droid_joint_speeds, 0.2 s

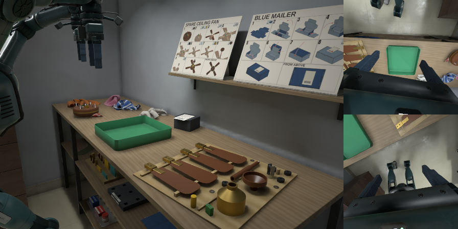R joints 150 20 -119 83 -36 97 -129, 404 -99 423, 0 0 -100, 0 -100 0, 110. L joints 155 37 -124 89 137 -103 42, 396 221 427, 0 0 -100, 0 100 0, 110. Torso joints 351. Base. Camera 280 -955 477, 41 87 -26, 90 -43 1

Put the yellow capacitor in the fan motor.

[-0.03, -0.01, -0.01, -0.03, -0.01, 0.00, -0.02, 0.00, -0.03, -0.02, 0.00, -0.03, 0.00, 0.00, -0.02, 0.00, 0.000, 0.021, 0.005, -0.08]
